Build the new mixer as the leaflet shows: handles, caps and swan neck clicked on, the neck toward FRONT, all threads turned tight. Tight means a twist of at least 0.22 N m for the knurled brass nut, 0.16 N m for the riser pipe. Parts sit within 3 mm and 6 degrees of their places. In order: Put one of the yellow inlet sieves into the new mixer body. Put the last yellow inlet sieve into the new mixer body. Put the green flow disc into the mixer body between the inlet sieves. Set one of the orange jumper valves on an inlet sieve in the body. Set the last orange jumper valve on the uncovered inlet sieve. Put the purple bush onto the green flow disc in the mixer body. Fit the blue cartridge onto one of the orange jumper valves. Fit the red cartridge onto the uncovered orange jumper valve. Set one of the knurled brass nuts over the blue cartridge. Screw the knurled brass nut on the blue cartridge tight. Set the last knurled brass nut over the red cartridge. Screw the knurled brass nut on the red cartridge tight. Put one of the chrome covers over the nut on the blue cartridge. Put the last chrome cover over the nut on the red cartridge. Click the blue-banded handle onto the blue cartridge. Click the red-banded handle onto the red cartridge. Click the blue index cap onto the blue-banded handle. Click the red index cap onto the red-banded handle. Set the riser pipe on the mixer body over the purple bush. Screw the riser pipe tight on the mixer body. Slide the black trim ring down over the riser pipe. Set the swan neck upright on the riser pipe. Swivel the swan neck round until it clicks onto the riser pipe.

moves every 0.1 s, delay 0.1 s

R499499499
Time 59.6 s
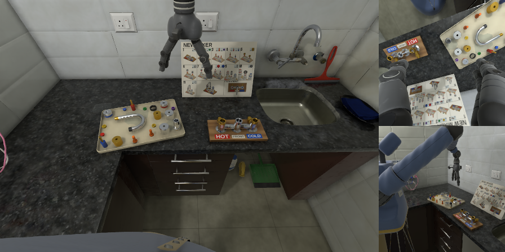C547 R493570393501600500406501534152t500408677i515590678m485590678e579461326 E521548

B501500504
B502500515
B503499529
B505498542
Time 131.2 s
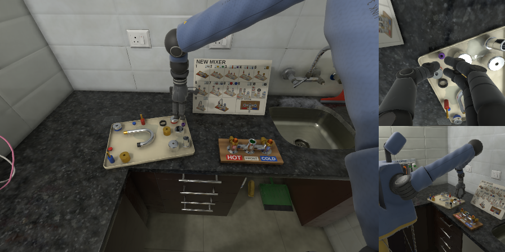C543 R486630412500600499483499401007t500484677i515514678m485514678e572491370 E494544

R500509498e506518507
R500504499501500500500e506514505
Re503511504
hold
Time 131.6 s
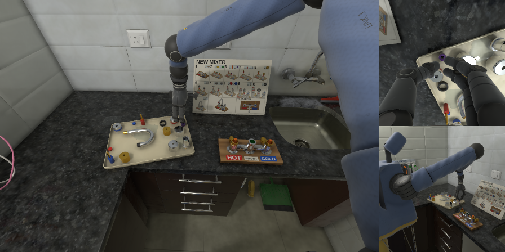C543 R486633412500600500484500401007t500484677i515514678m485514678e574496371 E494544

hold
hold
hold
hold
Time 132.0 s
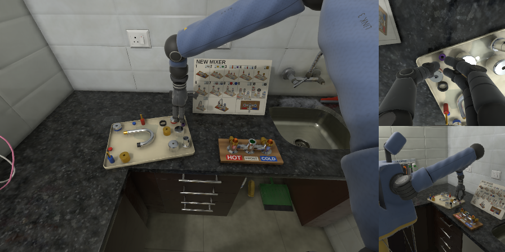C543 R486633412500600500484500401007t500484677i515514678m485514678e574496372 E494544

hold
hold
hold
hold
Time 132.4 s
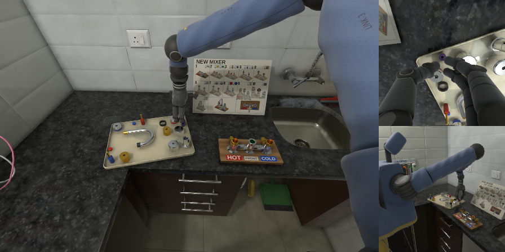C543 R486633412500600500484500401007t500484677i515514678m485514678e574496372 E494544

hold
hold
R500502498
R501505497
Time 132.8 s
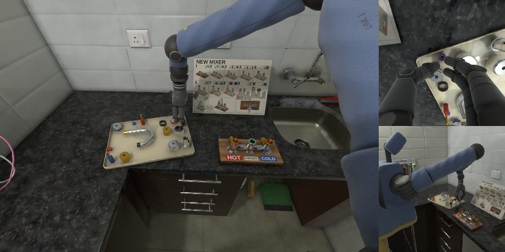C543 R486634412500600500484500401007t500484677i515514678m485514678e574496372 E494544

R501510497
R500513498
R499511498
R499506498
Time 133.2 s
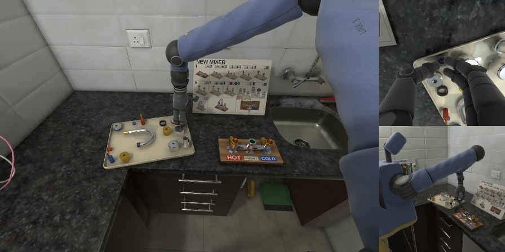C543 R486639411500600500484500401007t500484677i515514678m485514678e574500373 E494544

hold
hold
R500499499t500505500i500496500m500495500
hold
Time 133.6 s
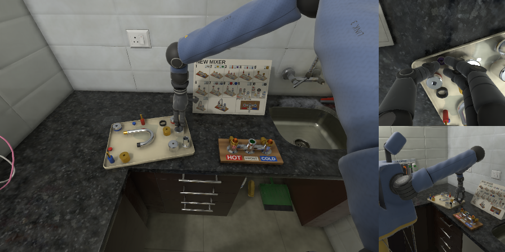C543 R486639411500600500484500401006t500485677i515513678m485513678e574500373 E494544

Rt500505500i500495500m500494500
Rt500505500i500495500
Rt500502499i500499499m500498499
Rt500502499i500499499
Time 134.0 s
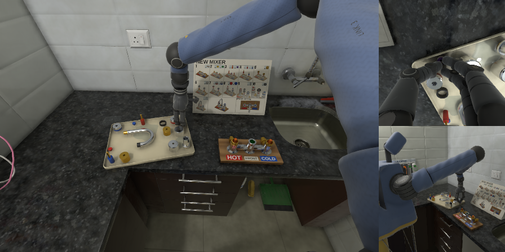C543 R486639411500600500484500401000t500490677i515510679m485507678e574500373 E494544

Rt500502498m500499499
R499499499
Ri500498499
hold
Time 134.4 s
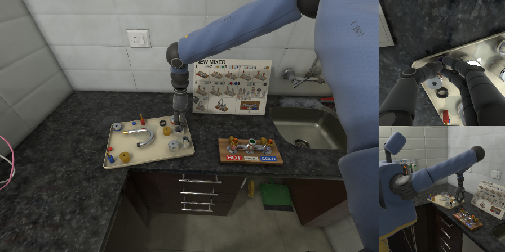C543 R486639411500600500484500401000t500490676i515511678m485507677e574500373 E494544

hold
R499493499
R501487498
R507479495501503500500e510488494
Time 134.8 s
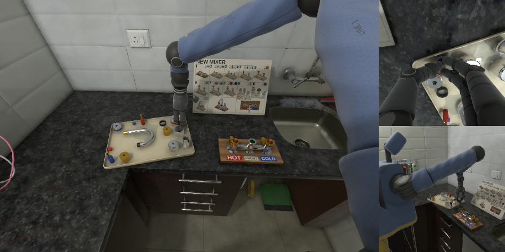C543 R487637411500600500484500401000t500490676i515511678m485507677e575499372 E494544

R515474490500506500500e519486491
R528476483500510500500e533488488
R540481476500515500500e546492485
R549485472500518500500e554495482
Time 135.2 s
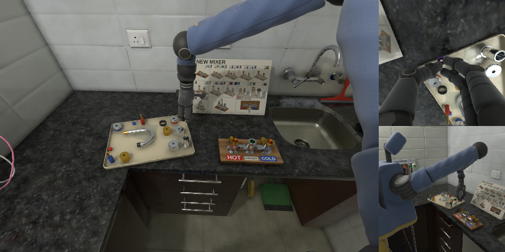C543 R496629406500600501473501404000t500490676i515511678m485507677e584493369 E494544

R553485470499520500500e557496478
R554485469499520500500e558497475
R554485469499520500500e558499472
R554486469499520499500e557500469
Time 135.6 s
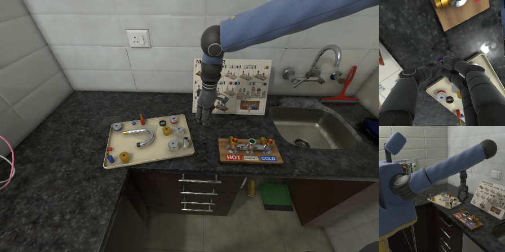C543 R519622394499600501446501416000t500490676i515511678m485507677e608491359 E494544

R555486469499521499500e556501465
R555485469499521500500e556503461
R554484469499520500500e556505458
R551486471499519499500e550509460
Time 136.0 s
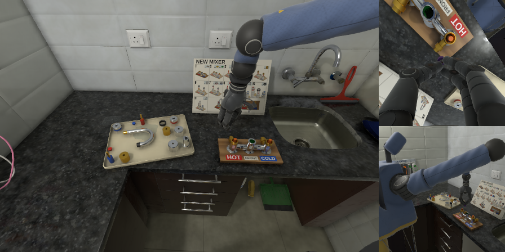C543 R546616380498600502421500439000t500490676i515511678m485507677e640491339 E494544

R546488474499517499500e544510461
R536494479499514499500e535510468
R526500485499510499500e525511478
R515507491499506499500e514511490
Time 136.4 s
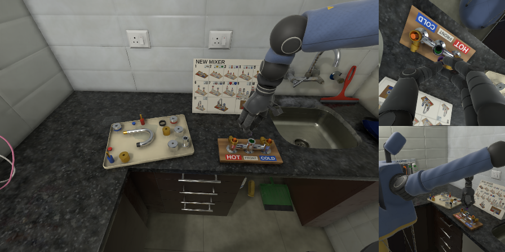C543 R562614371498600502410499457000t500490676i515511678m485507677e655495326 E494544

R506510496e506509498
R501508498500501499500
R500504498
R500501498
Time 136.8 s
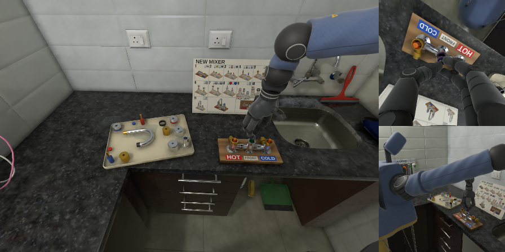C543 R564617370499600501409500460000t500490676i515511678m485507677e657497325 E494544

hold
hold
hold
hold
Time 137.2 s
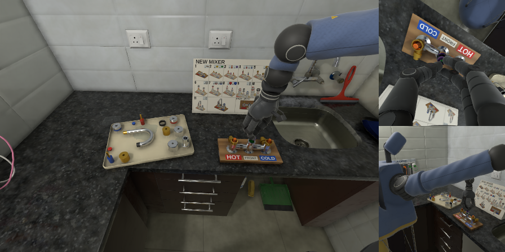C543 R564617370499600501409500459000t500490676i515511678m485507677e657497325 E494544

hold
R498498500
hold
hold
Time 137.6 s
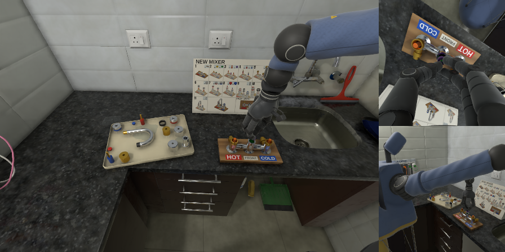C543 R564617370499600501409500459000t500490676i515511678m485507677e657497326 E494544

hold
R499499498
hold
hold
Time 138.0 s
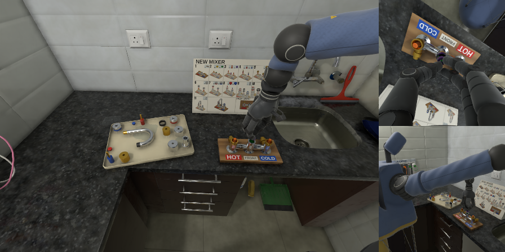C543 R564617370499600501409500459000t500490676i515511678m485507677e657497326 E494544

hold
R499502499
R498506499
R498507499
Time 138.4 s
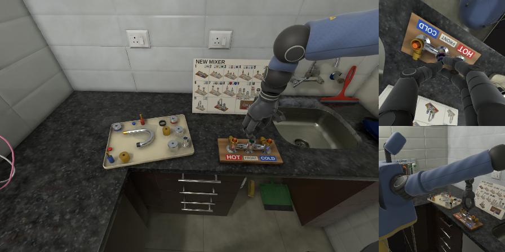C543 R564619370499600501409500459000t500490676i515511678m485507677e656498326 E494544

R499506499
R499504498
R499503498
R499503499
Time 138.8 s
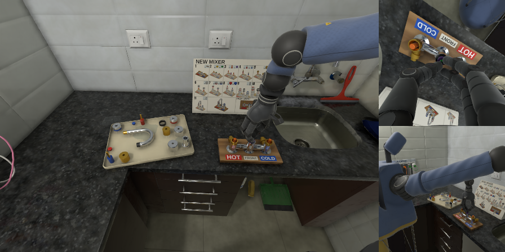C543 R563622370499600501409500459000t500490676i515511678m485507677e656499327 E494544

R499504499
hold
hold
hold
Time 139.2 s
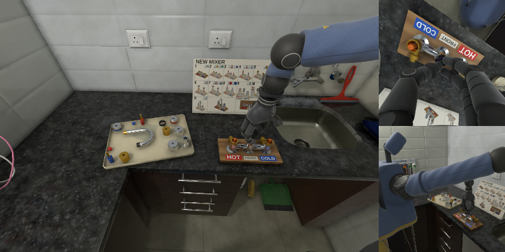C543 R564623370499600501409500459000t500490676i515511678m485507677e656500328 E494544

R499493499
R499488499
R499485499e502493494
R499486499
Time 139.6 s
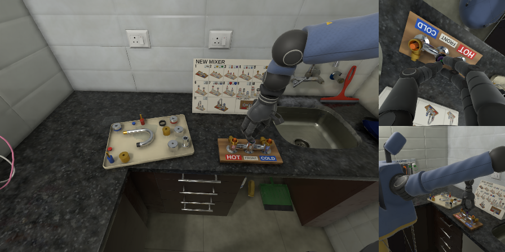C543 R564619370499600501409500460000t500490676i515511678m485507677e656498326 E494544

R498491499
R499496499
hold
hold
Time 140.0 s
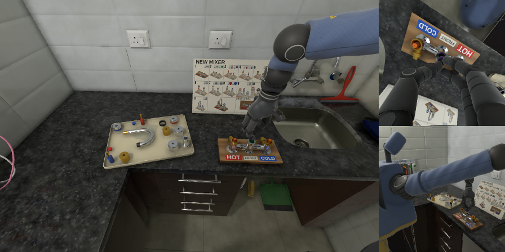C543 R564617370499600501409500459000t500490676i515511678m485507677e656497326 E494544

hold
hold
hold
R499503499
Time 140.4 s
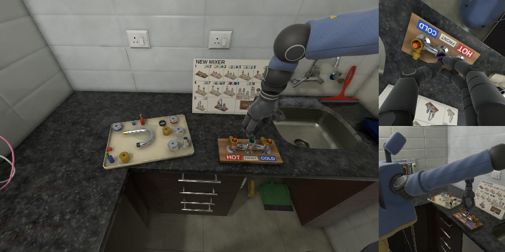C543 R564617370499600501409500459000t500490676i515511678m485507677e656497326 E494544

R499506499
R499507499
R499506499
R499505499
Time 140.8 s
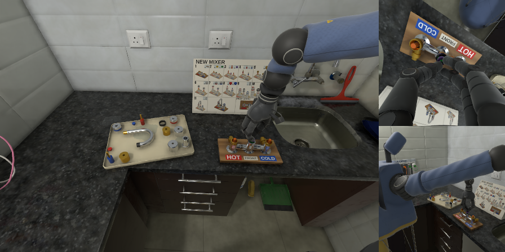C543 R564621370499600501409500459000t500490676i515511678m485507677e656499327 E494544

R499504499
R499503499
R499503499
R499502499
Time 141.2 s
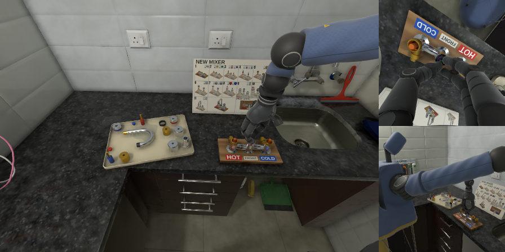C543 R564623370499600501409500459000t500490676i515511678m485507677e656500328 E494544

hold
hold
hold
Rt500501499i500498499m500501499
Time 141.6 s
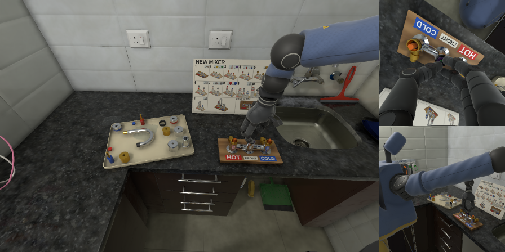C543 R564623370499600501409500459000t500490676i515511678m485507677e656500328 E494544

Rt500496500i500502499m500505500
Rt500491501i500506500m500510501
Rt500490501i500508500m500511501
hold
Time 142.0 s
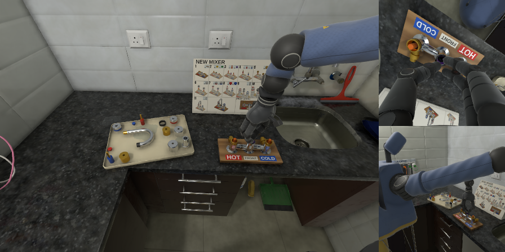C543 R564623370499600501409500459009t500483676i515515678m485515678e656500328 E494544

hold
hold
hold
R499495498
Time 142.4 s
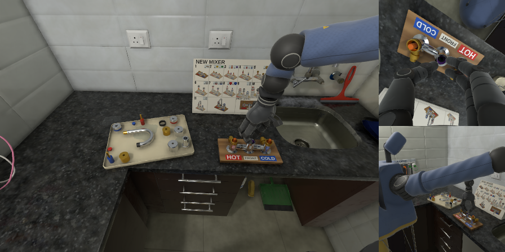C543 R564623370499600501409500459016t500480677i515519678m485519678e656500328 E494544

R498490498
R493484498500499500500
R485478498500496500500e492485501
R471480497500492500500t500496500i500504500m500504500
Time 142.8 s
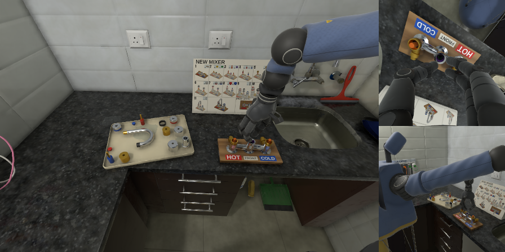C543 R561617370499600501410499457016t500480677i515519678m485519678e654496327 E494544

R456488496500488500500
R444496494500485499500e457485535
R437499494500483500500e450484537
R433500493500481500500e447487537
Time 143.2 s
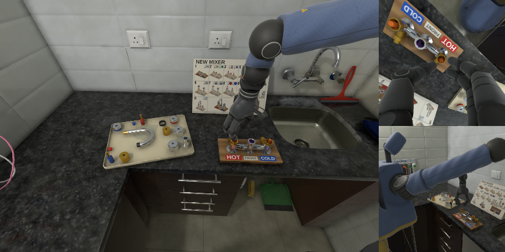C543 R539615368500600501421501439024t500476677i515522678m485522678e635488341 E494544

R434499492500481501500e445490534
R433499492500481501500e443492532
R433499493500481501500e442494529
R433500493500481501500e440497527
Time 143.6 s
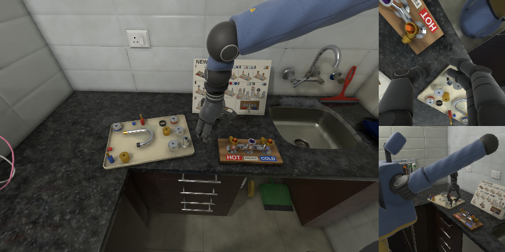C543 R511615364500600501441501419024t500476677i515523678m485522678e608482355 E494544

R433499493500481501500e440497523
R433499493500482501500e439498519
R433500493500482501500e438500516
R434499493500481501500e439501513
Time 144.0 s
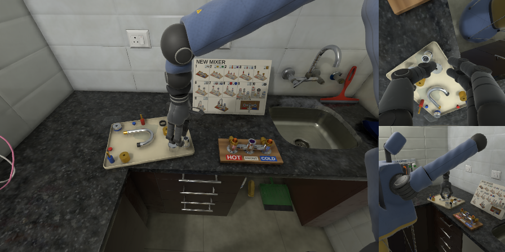C543 R486615362500600500463500407024t500476677i515523678m485522678e586480362 E494544

R434499493500481501500e439501509
R434500493500482501500e439502506
R434499493501482501500e439503503
R434499493501481500500e439503500
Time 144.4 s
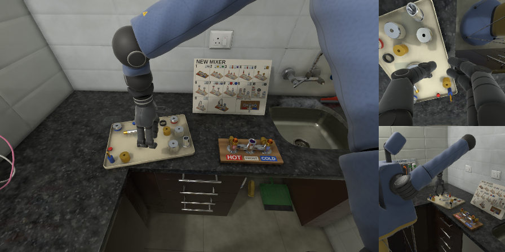C543 R454616358500600500494500400024t500476677i515523678m485522678e551480365 E494544

R434500493500481500500e438503496
R435500493500482501500e440503493
R437499493501482501500e444503491
R446501494501484501500e451506491
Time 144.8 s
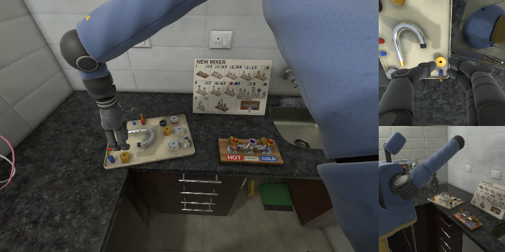C543 R430616356501600499518499402024t500476677i515523678m485522678e530480363 E494544

R458506495500488501500e461508492
R473510497500493501500e474509496
R486512499501496501500e486511501
R495510499e494510503
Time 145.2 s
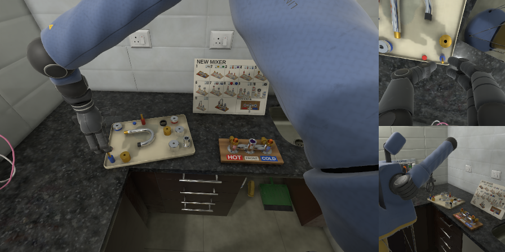C543 R414620354501600500534499406024t500476677i515523678m485522678e511483359 E494544

R499507499
hold
R501500499
hold
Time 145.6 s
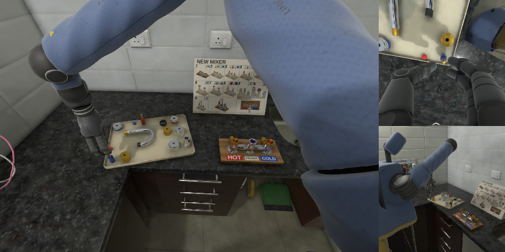C543 R413622354500600500534500406024t500476677i515523678m485522678e510485359 E494544

hold
hold
hold
hold
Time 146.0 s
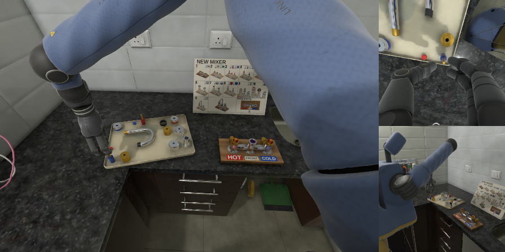C543 R413622354500600500534500406024t500476677i515523678m485522678e510485359 E494544

R501500498
hold
hold
hold
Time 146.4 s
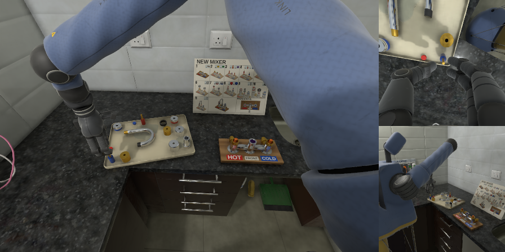C543 R414622354500600500534500406024t500476677i515523678m485522678e511485359 E494544

hold
hold
hold
R499503498
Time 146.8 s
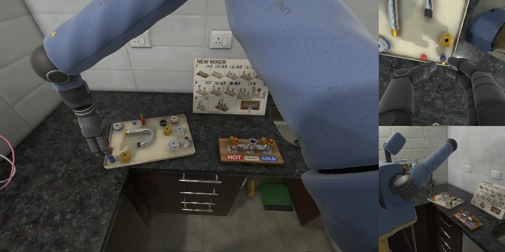C543 R414622354500600500534500406024t500476677i515523678m485522678e511485359 E494544

R498508498
R499515499
R499521499
R500523499
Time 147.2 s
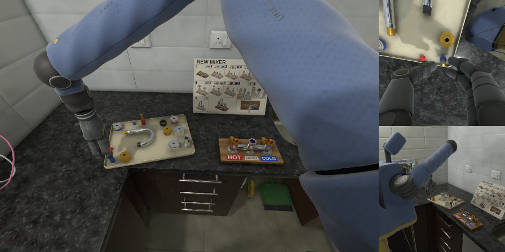C543 R413629354500600500534500406024t500476677i515523678m485522678e509489361 E494544

R500522499
R500515499
R500510498
Re497502500
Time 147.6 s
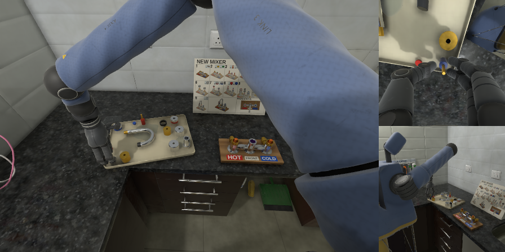C543 R413636353500600500534500406024t500476677i515523678m485522678e507494362 E494544

R499501499
hold
R500499499t500504500i500497500m500496500
Rt500505500i500496500
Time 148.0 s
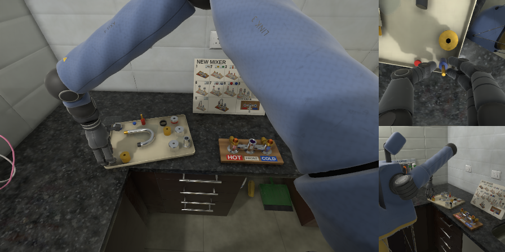C543 R413637353500600500534500406024t500476677i515523678m485522678e506494362 E494544

Rt500505500m500495500
Rt500505500i500496500m500495500
Rt500505500i500496500m500495500
Rt500505500i500496500m500495500
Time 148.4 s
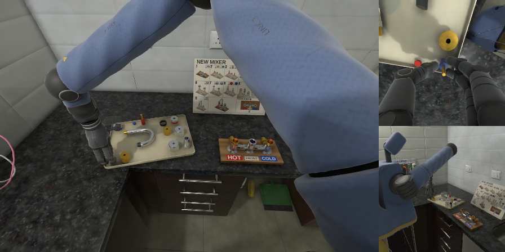C543 R413637353500600500534500406012t500482677i515518678m485517678e507494362 E494544

Rt500501500i500501500m500499500
Rt500505497i500497498m500496498
Rt500510495i500493497m500492497
Rt500514494i500489496m500490496
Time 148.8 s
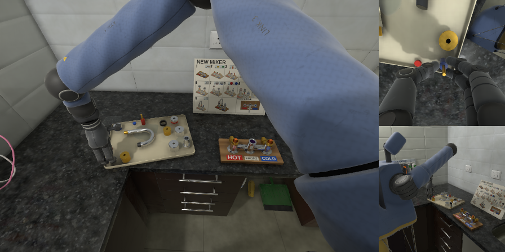C543 R413637353500600500534500406010t500484676i515517677m485516678e507494362 E494544

Rt500512495i500490497m500490496
hold
Rm500490496
hold
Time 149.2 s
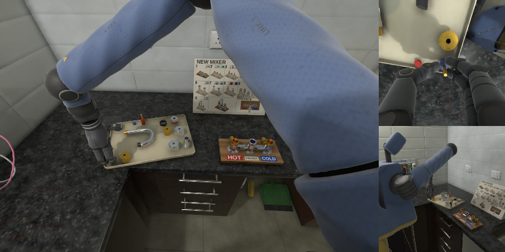C543 R413637353500600500534500406008t500485676i515516677m485515678e507494362 E494544

hold
R500493499
R501486499
R504476499
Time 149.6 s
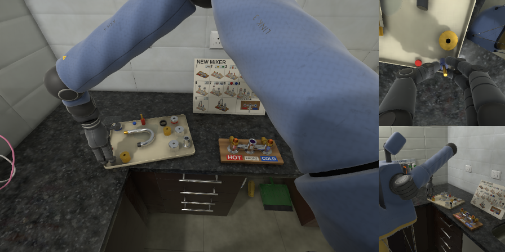C543 R413634353500600500534500406008t500485676i515516677m485515678e508493362 E494544

R509470500
R523473501499500500500
R537480502e537484504
R551487503e547485506
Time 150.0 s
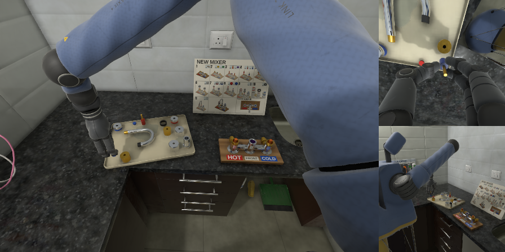C543 R423624354500600500534500406008t500485676i515516677m485515678e519485362 E494544

R560490504499500500500e556488507
R564492504e561491506
R565492504e562491503
R564492504499500499500e562492500
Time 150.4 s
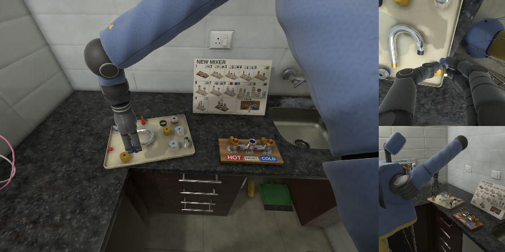C543 R446621356499600499534499406008t500485676i515516677m485515678e538480364 E494544

R563492504498500499500e562493497
R563492504e563494494
R564491504e563494490
R564492504499500499500e563495487
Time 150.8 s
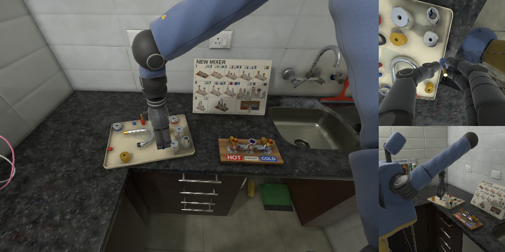C543 R474617359499600497534498406008t500485676i515516677m485515678e566477363 E494544

R563492504e563497484
R563492504499500499500e563498481
R564492504498500499500e563500477
R564491505e563501473
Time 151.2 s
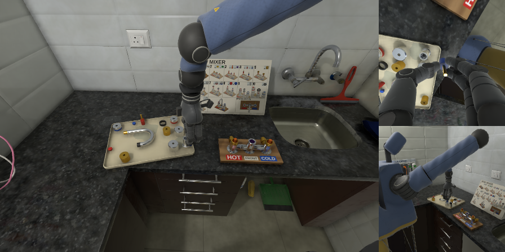C543 R505614362498600495534496406008t500485676i515516677m485515678e601475354 E494544

R564491505e561503471
R564491504499500499500e559504468
R564491504e557506465
R564492505e556508463
